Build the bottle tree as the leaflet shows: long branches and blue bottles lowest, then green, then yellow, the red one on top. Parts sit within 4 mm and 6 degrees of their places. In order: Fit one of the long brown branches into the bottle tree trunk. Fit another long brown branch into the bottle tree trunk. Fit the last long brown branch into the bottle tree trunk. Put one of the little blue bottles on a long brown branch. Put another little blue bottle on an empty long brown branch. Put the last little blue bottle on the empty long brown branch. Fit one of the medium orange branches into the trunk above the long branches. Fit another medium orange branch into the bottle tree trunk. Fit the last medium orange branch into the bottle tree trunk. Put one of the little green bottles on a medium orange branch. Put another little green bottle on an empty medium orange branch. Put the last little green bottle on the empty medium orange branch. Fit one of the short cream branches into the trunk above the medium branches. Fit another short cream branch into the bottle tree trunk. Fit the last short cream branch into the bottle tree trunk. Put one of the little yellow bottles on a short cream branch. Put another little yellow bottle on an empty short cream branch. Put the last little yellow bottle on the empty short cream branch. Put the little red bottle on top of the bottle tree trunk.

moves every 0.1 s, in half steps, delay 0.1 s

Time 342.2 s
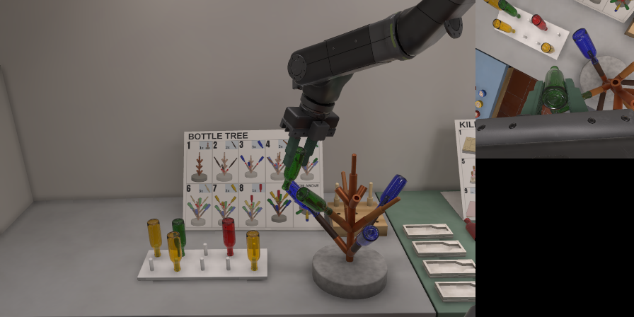C522 R529599485470594518588521542032e588500404

R603480470503518520500
R602486471502518522500
R603490473502518522500
R603498473502518522500
R603504473499516521500
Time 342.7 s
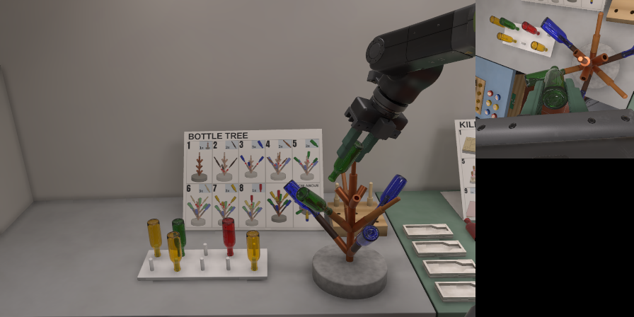C522 R557594477455585526588538528032e605498384

R601508474499516521500
R603514476499516521500
R601522477498514520500
R597526478498510517500
R578526482500506510500
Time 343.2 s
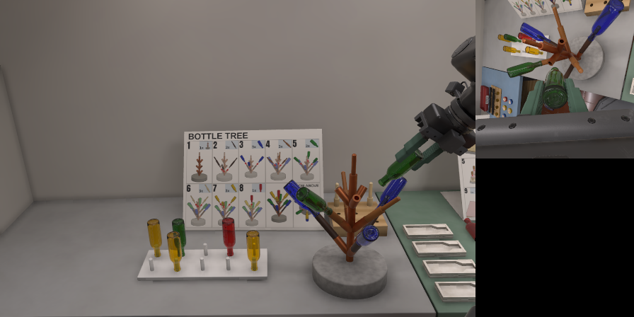C522 R585597470443575534582556515032e602498376

R557524488
R531516494498500501500
hold
hold
hold
